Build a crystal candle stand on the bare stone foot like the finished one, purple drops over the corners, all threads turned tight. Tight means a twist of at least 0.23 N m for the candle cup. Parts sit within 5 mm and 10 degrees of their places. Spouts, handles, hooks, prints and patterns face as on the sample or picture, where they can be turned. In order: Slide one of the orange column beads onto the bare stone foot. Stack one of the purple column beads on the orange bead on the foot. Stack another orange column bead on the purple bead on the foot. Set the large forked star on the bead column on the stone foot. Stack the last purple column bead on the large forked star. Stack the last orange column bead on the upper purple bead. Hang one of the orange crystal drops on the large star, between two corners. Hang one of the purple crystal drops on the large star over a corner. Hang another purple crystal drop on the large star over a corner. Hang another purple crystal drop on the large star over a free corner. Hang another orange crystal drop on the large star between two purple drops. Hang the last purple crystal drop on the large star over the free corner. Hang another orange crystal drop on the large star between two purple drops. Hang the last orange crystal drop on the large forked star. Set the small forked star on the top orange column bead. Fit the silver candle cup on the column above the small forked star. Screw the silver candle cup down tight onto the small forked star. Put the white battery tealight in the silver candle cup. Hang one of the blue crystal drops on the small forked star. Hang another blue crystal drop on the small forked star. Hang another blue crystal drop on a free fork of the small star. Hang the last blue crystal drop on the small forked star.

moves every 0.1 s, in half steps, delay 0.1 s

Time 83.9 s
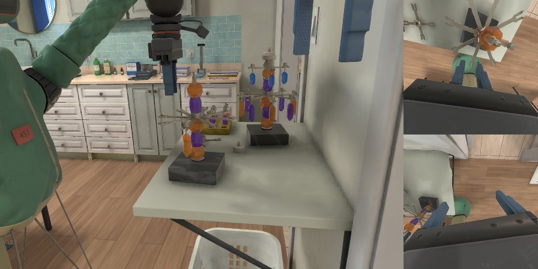C519 R536511342500600500510500400110e421459287 L481539438500600499490499400026e436451554

L531532601501468498500
L530532603501468498500
L532532604500470500500
L535532606500470500500e482530559
L533532602501470498500e482526549
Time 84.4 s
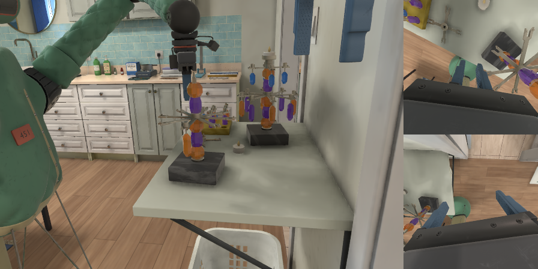C519 R536511342500600500510500400110e421459286 L490548464500600499518499402026e429457572

L531532601501472498500e484534553
L531532601500472500500e494564567
L533530602500474500500e498576572
L533534605501476498500e498588575
L531532598501478498500e494574560
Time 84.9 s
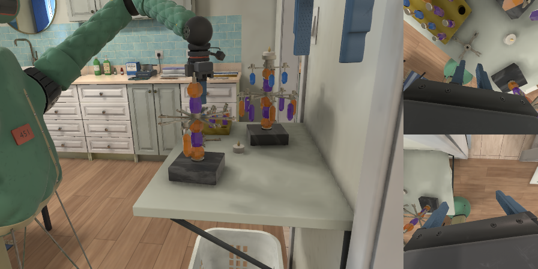C519 R536511342500600500510500400110e421459286 L499557490500600499542499409026e424472590

L527528586501482498500e494566550
L522518570501486498500e497564542
L512512545e505550528
L506508526500496500500
L502500511
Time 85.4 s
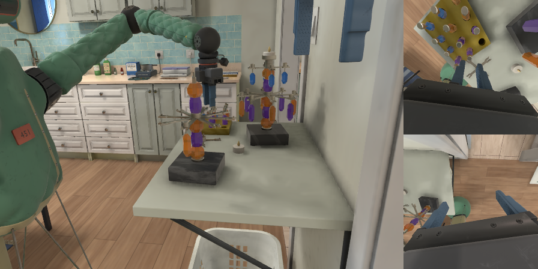C519 R536511342500600500510500400110e421459286 L504563507501600500553499415026e421484600

R497498500 L499498504
hold
hold
hold
L500506500
L498514499502500501500
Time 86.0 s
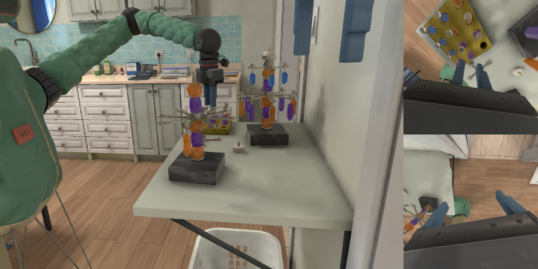C519 R536511342500600500510500400110e421459286 L505564509501600500553499415026e421485601

L498522499
L498524499
L499520502
L499510502
hold
